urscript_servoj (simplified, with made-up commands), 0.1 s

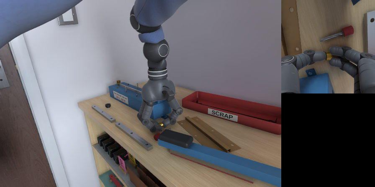R joints 121 35 -121 122 -67 15 14, 642 -160 2, 0 0 -100, -93 36 0, 7, tips 0 -17 157, 15 12 159, -15 13 159. Torso joints 455. Camera 263 -570 339, 56 75 -35, 77 -62 -10
servoj([2.1193, 0.6130, -2.1141, 2.1329, -1.1653, 0.2641, 0.2530])
rq_move(244)
set_thumb([0.000, -0.017, 0.157])
set_index([0.015, 0.012, 0.159])
set_middle([-0.015, 0.013, 0.159])
set_torso([0.455])

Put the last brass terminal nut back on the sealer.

servoj([2.1273, 0.6137, -2.1082, 2.1329, -1.1712, 0.2747, 0.2532])
rq_move(255)
set_thumb([0.000, -0.014, 0.157])
set_index([0.015, 0.010, 0.159])
set_middle([-0.015, 0.010, 0.159])
